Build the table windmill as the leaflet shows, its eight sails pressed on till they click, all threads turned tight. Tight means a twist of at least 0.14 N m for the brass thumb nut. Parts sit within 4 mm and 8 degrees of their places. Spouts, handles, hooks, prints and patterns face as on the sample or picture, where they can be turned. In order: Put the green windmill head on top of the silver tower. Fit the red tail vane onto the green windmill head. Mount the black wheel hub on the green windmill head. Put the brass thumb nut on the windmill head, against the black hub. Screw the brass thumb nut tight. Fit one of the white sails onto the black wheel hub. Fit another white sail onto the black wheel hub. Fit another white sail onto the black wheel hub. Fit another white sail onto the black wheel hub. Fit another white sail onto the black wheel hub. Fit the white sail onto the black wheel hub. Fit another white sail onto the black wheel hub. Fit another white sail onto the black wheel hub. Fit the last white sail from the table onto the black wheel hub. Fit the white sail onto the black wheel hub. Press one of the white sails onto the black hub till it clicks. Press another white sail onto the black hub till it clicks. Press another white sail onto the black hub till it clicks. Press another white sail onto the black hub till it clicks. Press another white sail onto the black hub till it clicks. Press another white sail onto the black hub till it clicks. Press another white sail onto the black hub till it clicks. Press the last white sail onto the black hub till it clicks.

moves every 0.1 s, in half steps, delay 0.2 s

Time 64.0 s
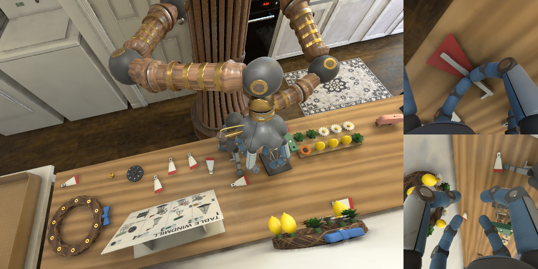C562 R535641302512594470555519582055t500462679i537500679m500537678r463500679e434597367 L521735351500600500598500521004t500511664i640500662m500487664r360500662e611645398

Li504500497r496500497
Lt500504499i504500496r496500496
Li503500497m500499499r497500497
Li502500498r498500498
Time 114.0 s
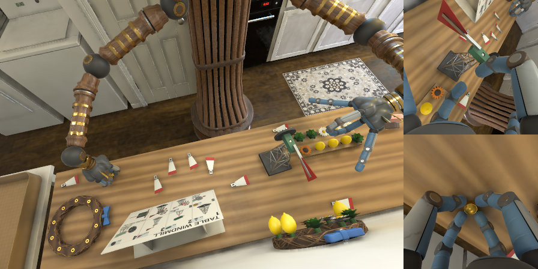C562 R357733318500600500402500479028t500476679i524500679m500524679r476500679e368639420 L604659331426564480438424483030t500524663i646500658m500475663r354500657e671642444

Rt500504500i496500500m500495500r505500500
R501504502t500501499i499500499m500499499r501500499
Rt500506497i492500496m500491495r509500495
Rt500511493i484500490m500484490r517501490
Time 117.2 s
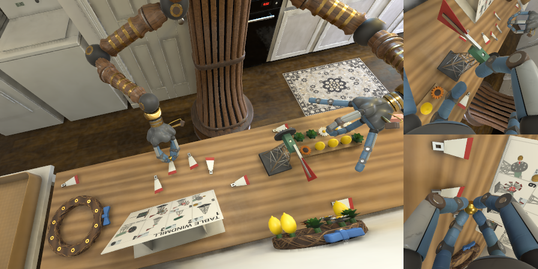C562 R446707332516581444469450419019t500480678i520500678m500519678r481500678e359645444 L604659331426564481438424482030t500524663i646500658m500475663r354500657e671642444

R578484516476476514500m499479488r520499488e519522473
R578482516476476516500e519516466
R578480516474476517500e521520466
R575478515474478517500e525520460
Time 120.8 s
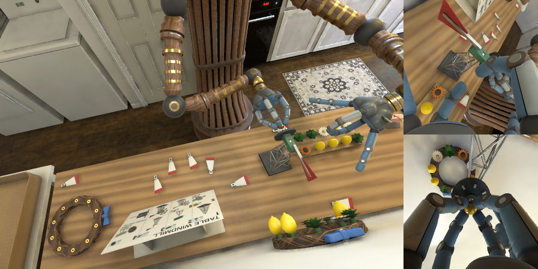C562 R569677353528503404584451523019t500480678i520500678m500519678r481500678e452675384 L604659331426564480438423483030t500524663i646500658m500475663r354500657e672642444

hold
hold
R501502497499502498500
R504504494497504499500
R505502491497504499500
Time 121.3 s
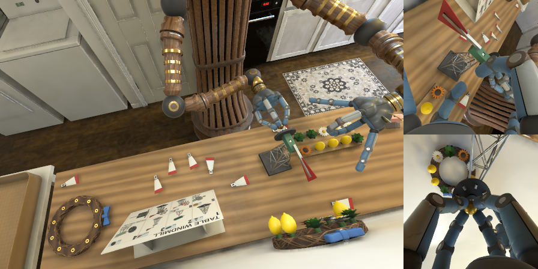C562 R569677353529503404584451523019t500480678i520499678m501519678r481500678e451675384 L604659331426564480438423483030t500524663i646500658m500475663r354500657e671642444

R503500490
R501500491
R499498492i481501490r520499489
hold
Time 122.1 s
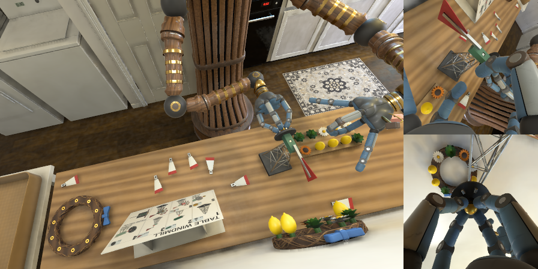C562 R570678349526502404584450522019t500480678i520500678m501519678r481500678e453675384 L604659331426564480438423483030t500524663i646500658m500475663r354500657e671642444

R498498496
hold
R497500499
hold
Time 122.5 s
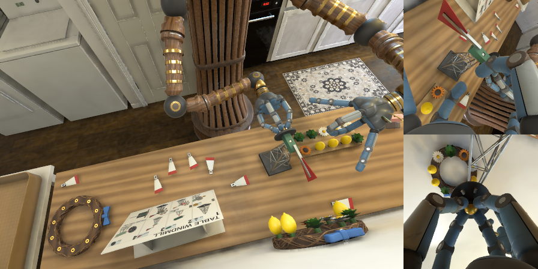C562 R570678349526502404584450522019t500480678i520500678m501519678r481500678e453675384 L604659331426564480438423483030t500524663i646500658m500475663r354500657e671642444

hold
Rt500513493i482501490m498482490r518498490
R498498501500500496500t500512493i484501491m498483491r516498491
R498498501507500469500t500511494i485501492m498484492r515498492
R496500502516502439500m499485492e488548539
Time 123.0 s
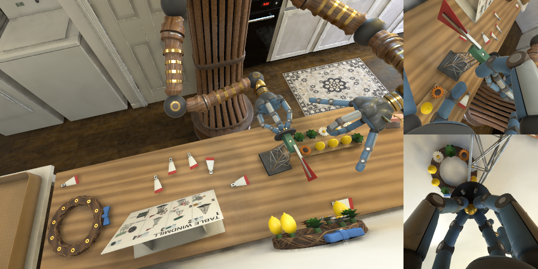C562 R570678349526502404584450522019t500480678i520500678m500519678r481500678e453675384 L604659331426564480438423483030t500524663i646500658m500475663r354500657e671642444

R496500502523502417500t500510494i486501492r514499492
R496498500526500403500m499486492e488576572
R496498500527500396500t500510495i487501493r514498493e490576577
R496500502527502396500m499486493
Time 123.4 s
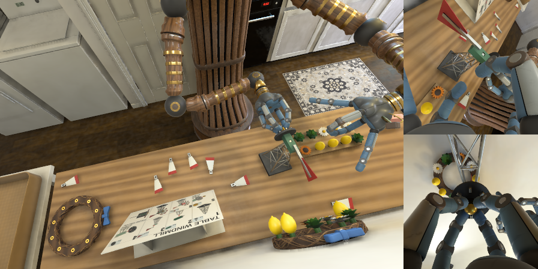C562 R570678349526502403558420514019t500480678i520500678m500519678r481500678e451685392 L604659331426564480438423483030t500524663i646500658m500475663r354500657e671642444

R496500502525502397500r513499493e503566583
R498500501525500397500m499487493
R498500501527500396500e510552584
R496500502527500396500
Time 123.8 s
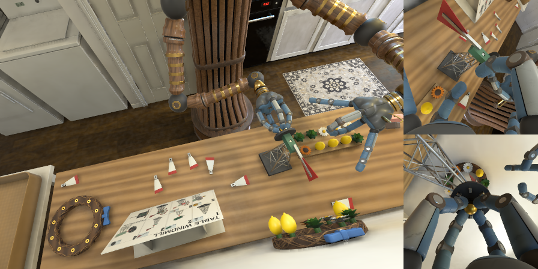C562 R570678349526502403484401494019t500480678i520500678m500519678r481499679e451701410 L604659331426564480438423483030t500524663i646500658m500475663r354500657e671642444

R496500502526502399500e520544582
R498500501526502399500e525538578
R498500501525502397500e528532579
R498500501526502399500
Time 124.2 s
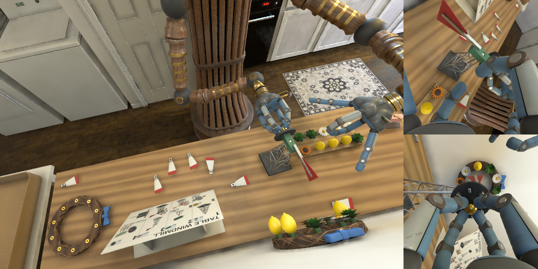C562 R570678349526502403420444477019t500480678i520500678m500519678r481500678e454712429 L604659331426564480438423483030t500524663i646500658m500475663r354500657e671642444

R498500501522500411500e527522567
R496500502518500428500
R496500502511500457500
hold
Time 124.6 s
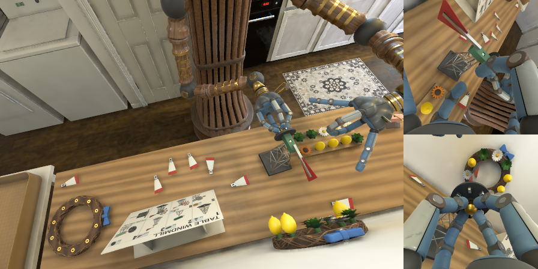C562 R570678349526502404405517474019t500480678i520500678m500519678r481500678e461718447 L604659331426564480438423483030t500524663i646500658m500475663r354500657e671642444

hold
hold
Rt500505498i494500497m500493497r507499497
R497498503t500501500i499500500m500499500r501500500e507500506
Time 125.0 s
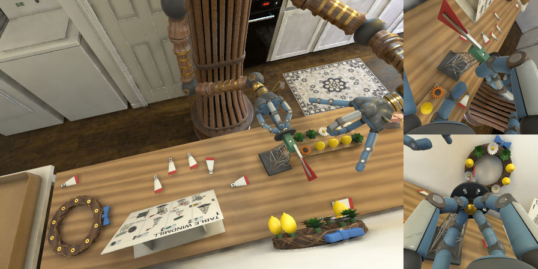C562 R570678349527501404410536476019t500480678i520500678m500519678r481500678e463720451 L604659331426564480438423483030t500524663i646500658m500475663r354500657e671642444

Rt500499500i501500500m500501500r499500500e513502516
R497498503498500505500t500499500i501500500m500502500r498500500
R497498503492500529500t500498499i502500499m500502499r498500499
R495498504485500558500t500497499i502500499m500502499r497500499
R497498503477500581500t500497499i503500499m500502499e478488451
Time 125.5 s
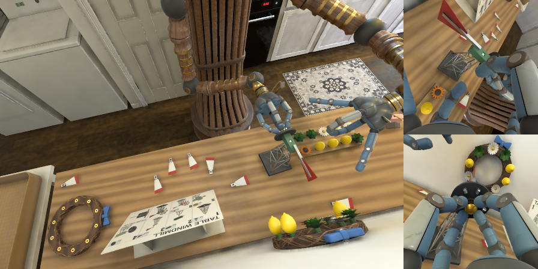C562 R570678349527501404409534475023t500478679i522500679m500521679r479500679e464720455 L604659331426564480438423483030t500524663i646500658m500475663r354500657e671642444

R496498502474498595500t500498500i502500500m500502500r498500500e471482428
R496498502474498601500i501500501m500503501r497500501e468476416
R496498502474500601500t500499501i501500501e471470412
R498498501473500599500i501500501
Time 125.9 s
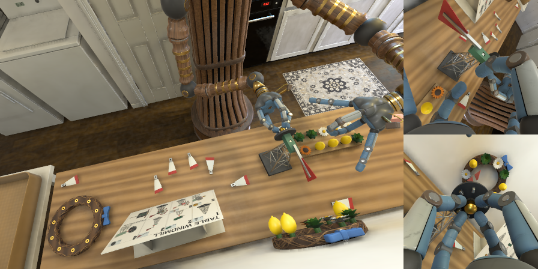C562 R570678349526501404406476474028t500475678i525500677m500524678r476500678e460718445 L604659331426564480438423483030t500524663i646500658m500475663r354500657e671642444

R498498501474498601500e477460410
R498500501474498601500
R498498501474498601500e484450412
R499498503474500601500e490444411
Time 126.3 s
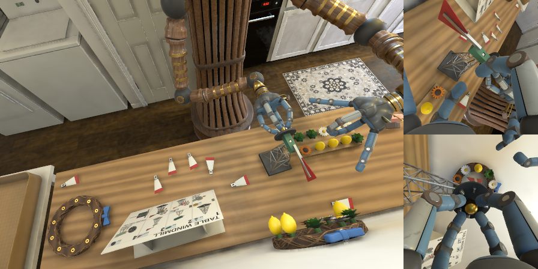C562 R570678349526501403452414486031t500474679i526500679m500525679r474500679e453711427 L604659331426564480438423483030t500524663i646500658m500475663r354500657e671642444

R496496502474500601500
R498498501474500601500e499438416
R498498501474500601500
R498498501473498599500e508426419
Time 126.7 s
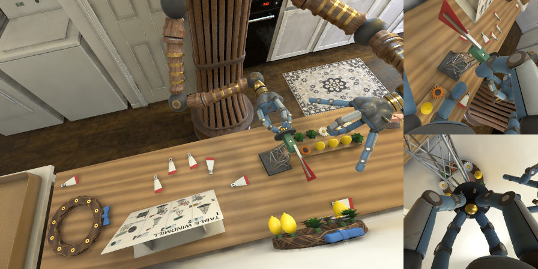C562 R570678349526501404527404506032t500474679i526500679m500526679r474500679e450699408 L604659331426564480438423483030t500524663i646500658m500475663r354500657e671642444

R498498501473498599500
R498498501474500601500e518416428
R499498503474500601500
R499496503474500601500e530410436
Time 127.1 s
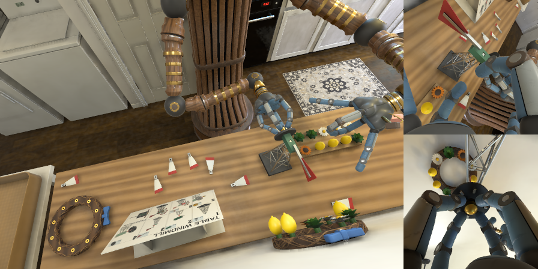C562 R570678349527501404585452523032t500474679i526500679m500526679r474500679e451683390 L604659331426564480438423482030t500524663i646500658m500475663r354500657e672642444

R496498502474500601500
R498498501474500601500e541404447
R499498503473500599500
R499498503473500599500e553400461
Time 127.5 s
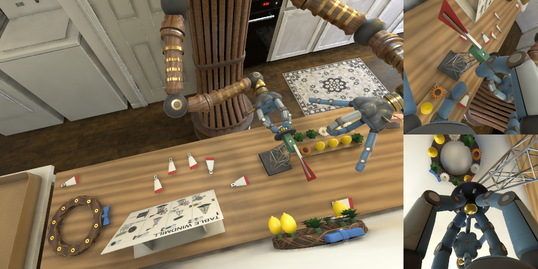C562 R570678349527501404592530526032t500474679i526500679m500526679r474500679e457663376 L604659331426564480438423482030t500524663i646500658m500475663r354500657e671642444

R498498501474500601500
R498496501474500601500
R499498503474500601500
R498498501474500601500e571406493
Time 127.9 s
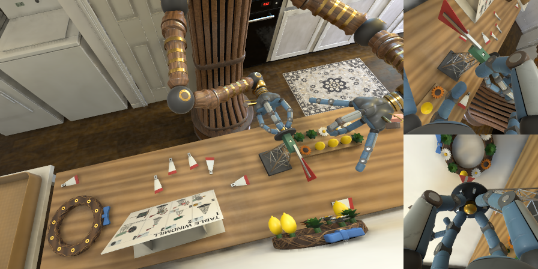C562 R570678349527501404543589513032t500474679i526500679m500526679r474500679e468641367 L604659331426564480438423483030t500524663i646500658m500475663r354500657e672642444

R498498501475502599500
R499496503477502587500
R497498503481500570500
R496498502491500541500
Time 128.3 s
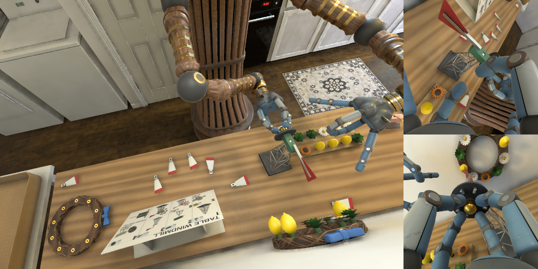C562 R570678349527501404469595492032t500474679i526500679m500526679r474500679e482620365 L604659331426564480438423483030t500524663i646500658m500475663r354500657e672642444

hold
hold
hold
R498498501500500500500t500503500i498500500m500497500r503500500
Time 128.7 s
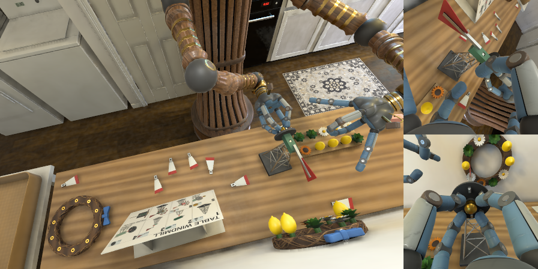C562 R570678349527501404439577484032t500474679i526500679m500526679r474500679e489611366 L604659331426564480438423483030t500524663i646500658m500475663r354500657e671642444

Rt500505500i495500500m500495500r505500500
Rt500505500m500495500r505500500
Rt500505500i495500500m500495500r506500500
Rt500505500i495500500m500495500r506500500
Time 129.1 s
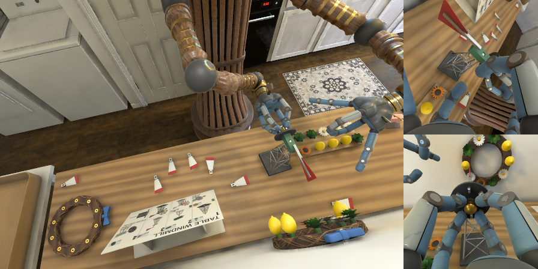C562 R570678349526501404439577484027t500476679i524500679m500524679r476500679e489611366 L604659331426564480438423483030t500524663i646500658m500475663r354500657e672642444

Rt500501499i499500499m500498499r502500499
Rt500505497i493500496m500493496r507500496
Rt500508495i488500493m500487493r512500493
Rt500511494i485500492m500484491r515500491
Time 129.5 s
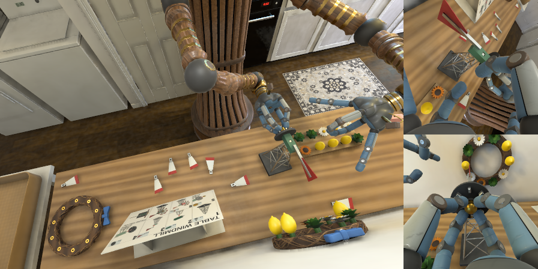C562 R570678349526501404439578484022t500479680i521500680m500521680r479500680e489611366 L604659331426564480438423483030t500524663i646500658m500475663r354500657e672642444

R498498501m500485492
hold
R498498501
R497500499502500495500
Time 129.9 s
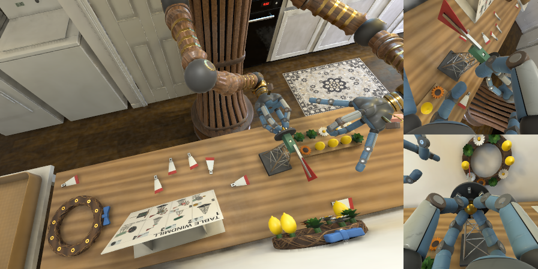C562 R570678349526501404439578484019t500480678i520500678m500520679r481500678e489611366 L604659331426564480438423483030t500524663i646500658m500475663r354500657e672642444

R497500499509500468500
R498498501515502440500
R498500501523502417500e444574495
R498500501526500403500
R496500502525500397500
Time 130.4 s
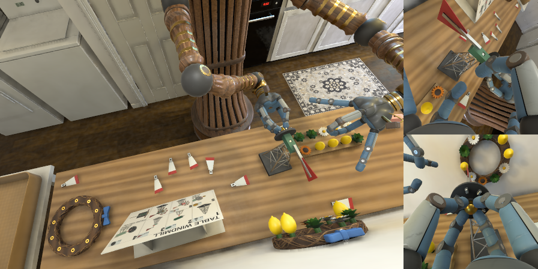C562 R570678349526501403458590490019t500480678i520500678m501520679r481500678e484618365 L604659331426564480438423483030t500524663i646500658m500475663r354500657e671642444

R498500501527500396500e432600514
R498498501527500396500
R498498501527500396500t500509495m498486492r513499493e443600530
R498500501525500397500
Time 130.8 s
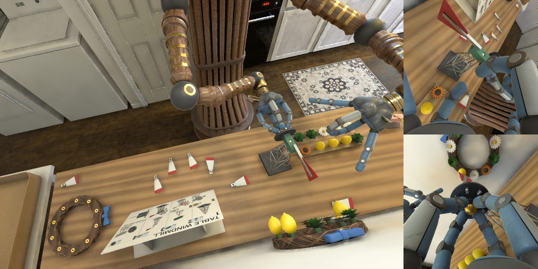C562 R570678349526502403531594510019t500480678i520500678m501520679r481500678e470638367 L604659331426564480438423483030t500524663i646500658m500475663r354500657e671642444

R498500501525500397500
R496500502527500396500e457600554
R496500502527500396500
R498500501527502396500e472592563
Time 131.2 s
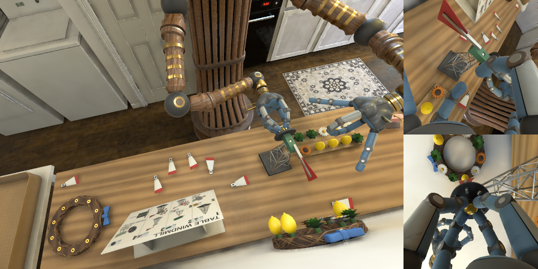C562 R570678349526502403588542524019t500480678i520499678m501519678r481500678e458660375 L604659331426564480438423483030t500524663i646500658m500475663r354500657e672642444

R498500501527502396500
R498500501525500397500e482584572
R498500501525500397500t500510495i486502492r513498493
R498500501527500396500e493574578
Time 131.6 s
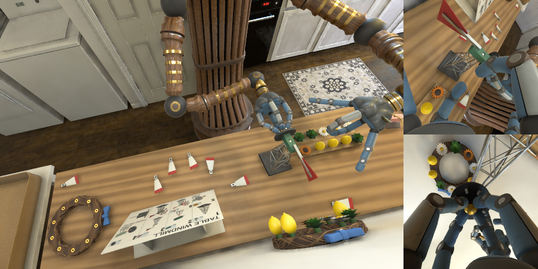C562 R570678349526502403590463523019t500480678i520499678m501519678r481500678e452681389 L604659331426564480438423483030t500524663i646500658m500475663r354500657e671642444

R496500502527502396500
R499500503527502396500e505564582
R499500503527500396500
R498500501525500397500e512554584
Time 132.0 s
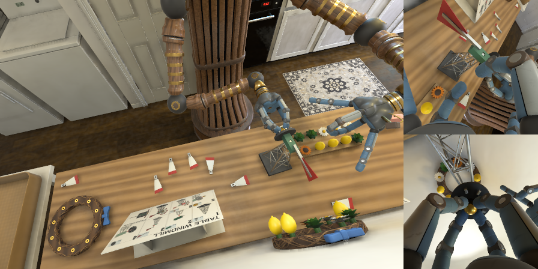C562 R570678349526502403536407508019t500480678i520500678m500519678r480499678e451698406 L604659331426564480438423483030t500524663i646500658m500475663r354500657e671642444

R496500502525502397500e519548583
R499500503527502396500
R499500503527500396500e526538585
R499500503525500397500e525532578
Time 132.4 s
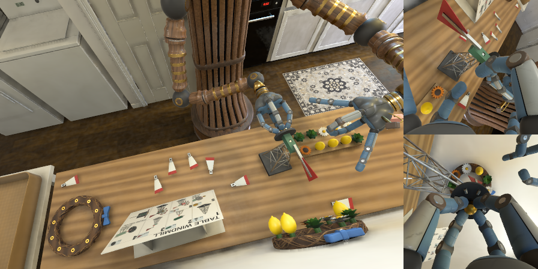C562 R570678349526502403460409488019t500480678i520500678m500519678r480499678e453710425 L604659331426564480438423483030t500524663i646500658m500475663r354500657e671642444

R498498501525502397500
R497500503527502396500i487500493r514500493e533522575
R497500503526500399500
R498500501522500411500e522510545
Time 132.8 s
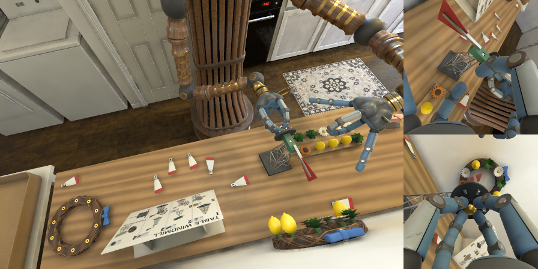C562 R570678348526502403409468475019t500480678i519500678m500519678r480499678e460718444 L604659331426564480438423483030t500524663i646500658m500475663r354500657e671642444

R497500503518502428500
R496500502511502457500
hold
R496498502499500498500
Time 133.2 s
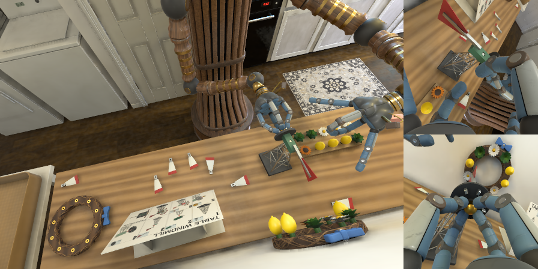C562 R570678349526502403410535476019t500480678i520500678m500519678r480500678e465720456 L604659331426564480438423483030t500524663i646500658m500475663r354500657e671642444

hold
hold
R497498503t500508496i490500495m500490495r510499495
Rt500503499i497500499m500497499r504500499
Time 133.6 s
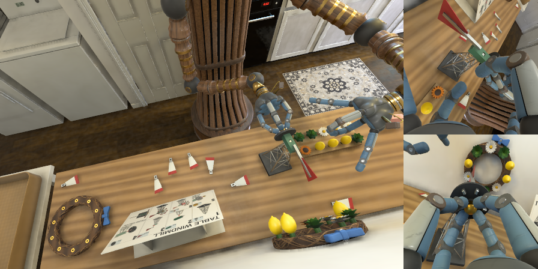C562 R570678349526501403412542477019t500480678i520500678m500519678r480500678e466720457 L604659331426564480438423483030t500524663i646500658m500475663r354500657e671642444

R496500506t500499500i501500500m500501500r499500500
R496500506500500504500t500499500i501500500r499500500
R497498503492500529500t500498499i501500499m500501499r498500499e492496480
R497498503485498558500t500498499i502500499m500502499r498500499e484494466
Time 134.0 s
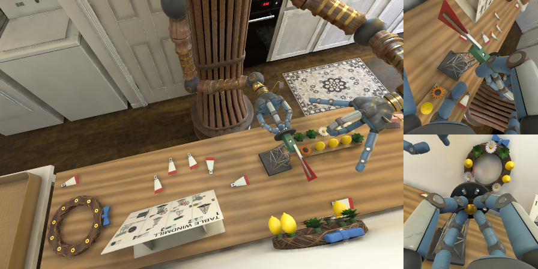C562 R570678349526501403412541477022t500479679i521500679m500521679r479500679e466721458 L604659331426564480438423483030t500524663i646500658m500475663r354500657e671642444

R497500503479498582500t500496500i503500500m500504500r496500500
R496498502474500595500t500497500i503500500m500503500r497500500e471486434
R496498502473498599500e465478419
R496498500474498601500m500501500r499500500
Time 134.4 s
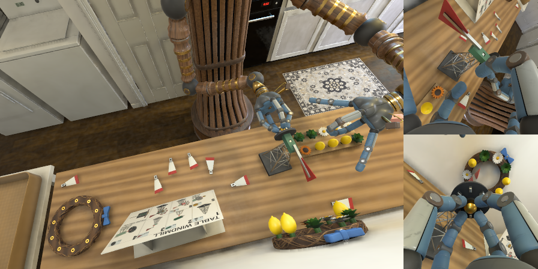C562 R570678349526502404404492474028t500475679i524500678m500524678r476500678e463720453 L604659331426564480438423483030t500524663i646500658m500475663r354500657e671642444

R496498502474498601500m500501500e471470412
R499498503473498599500i501500501m500501501
R498498501473500599500e478460409
R498498501474500601500
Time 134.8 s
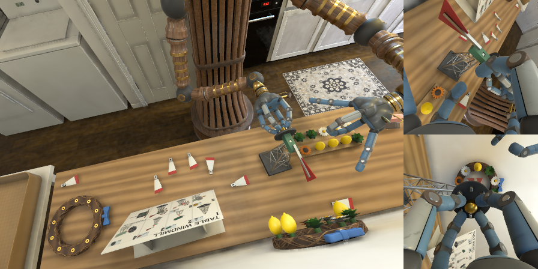C562 R570678349526501404439423482031t500474678i525500678m500525678r475500679e456715436 L604659331426564480438423482030t500524663i646500658m500475663r354500657e671642444

R498498501474498601500e486450413
R499498503473498599500e488444412
R496498502473500599500
R498498501474500601500e501436418
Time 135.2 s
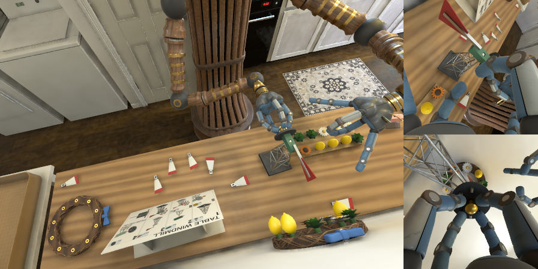C562 R570678349527501404510401502032t500474678i526500679m500526679r475500679e451705417 L604659331426564480438423483030t500524663i646500658m500475663r354500657e671642444

R498498501474500601500
R498498501473500599500e509426421
R498498501473500599500
R498496501474500601500e518416428
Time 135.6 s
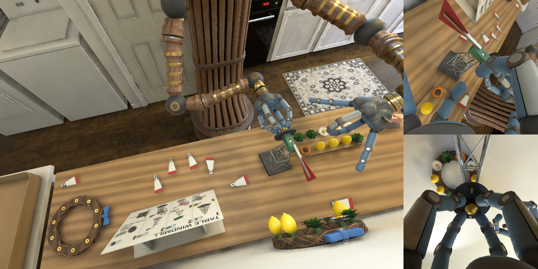C562 R570678349526501404576438520032t500474678i526500679m500526679r475500679e450691399 L604659331426564480438423483030t500524663i646500658m500475663r354500657e671642444

R499498503476500600500
R499498503476500600500e530410436
R499498503473500599500
R498496501473500599500e539404447
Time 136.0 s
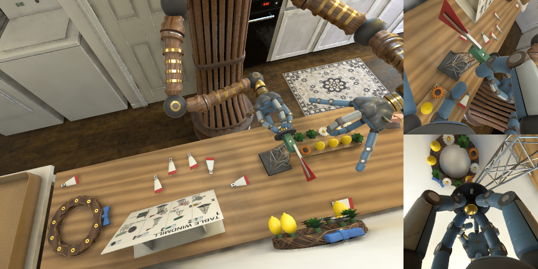C562 R570678349527501404596512526032t500474678i526500679m500526679r475500679e453673383 L604659331426564480438423483030t500524663i646500658m500475663r354500657e671642444

R498498501474500601500
R498498501474500601500
R496498502473500599500e554400467
R497498503475500599500
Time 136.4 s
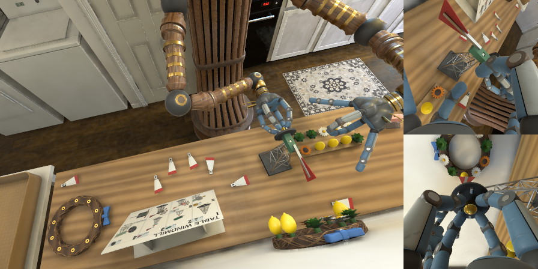C562 R570678349527501404558580517032t500474678i526500679m500526679r475500679e462652371 L604659331426564480438423483030t500524663i646500658m500475663r354500657e671642444

R499498503476500600500
R498498501474500601500
R498498501473500599500e571408499
R499498503473500599500
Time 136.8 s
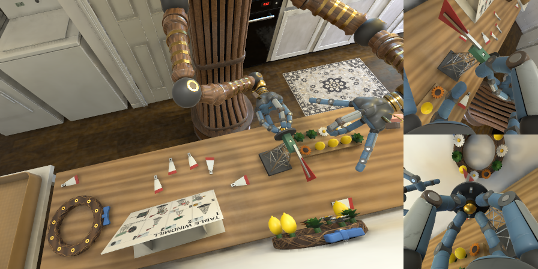C562 R570678349527501404486599497032t500474678i526500679m500526679r475500679e474630365 L604659331426564480438423483030t500524663i646500658m500475663r354500657e672642444

R499498503474502601500
R499498503475502599500
R498496501479500586500
R496498502483500570500
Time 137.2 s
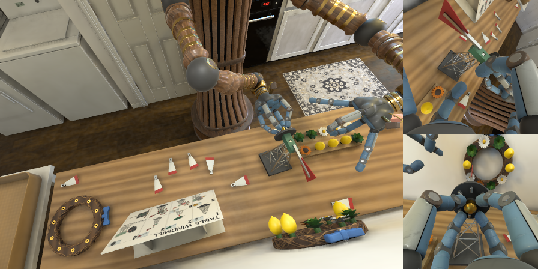C562 R570678349527500404422559479032t500474678i526500679m500526679r475500679e490610367 L604659331426564480438423483030t500524663i646500658m500475663r354500657e671642444

R496498502491502541500
R497498503497502514500
hold
hold
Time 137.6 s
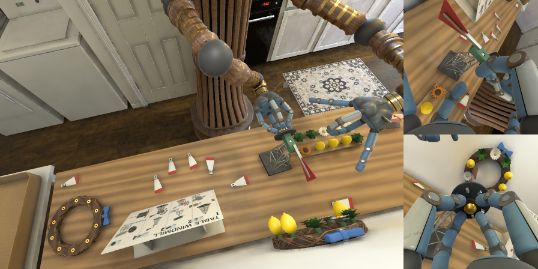C562 R570678349526501404405518474032t500474678i526500679m500526679r475500679e501599371 L604659331426564480438423483030t500524663i646500658m500475663r354500657e671642444

R498498501t500502501i497500500m500497500r502500501
R499500498t500504501i495500500m500494500r504500501
Rt500504500i495500500r505500500
R497498499t500506500i494500500m500494500r506500500
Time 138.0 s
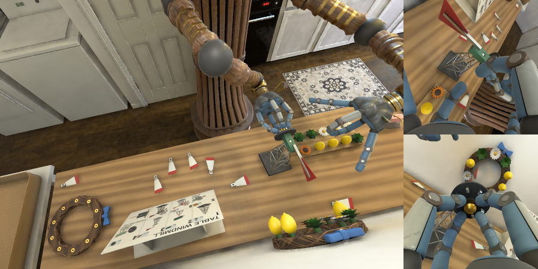C562 R570678349526501403405518475030t500475679i525500679m500525679r475500679e501599371 L604659331426564480438423483030t500524663i646500658m500475663r354500657e671642444

R497498499t500501499i499500499m500494499r506500499
Rt500502499i497500499m500497499r502500499
Rt500505497i492500496m500492495r507500496
Rt500509495i486500493m500487492r512501493
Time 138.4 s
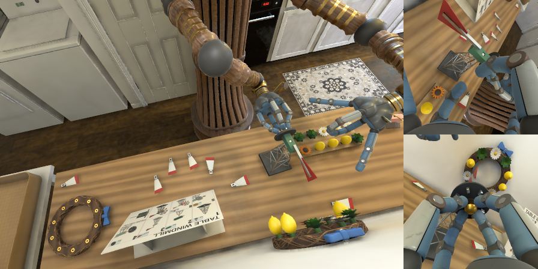C562 R570678349526501403405518475022t500478679i522500680m500520680r479500680e501599371 L604659331426564480438423483030t500524663i646500658m500475663r354500657e671642444

Rt500508496i488500494m500489494r511501494
R498498501
Rm500489494
Rr511500494
Rt500506498i491500496m500491496r508500496
R497498503t500502499i497500499m500497499r503500499
Rt500499500i501500500m500501500r499500500
R497498503i501500500m500501500r499500500
R497498503499500503500t500498499i502500499m500502499r498500499
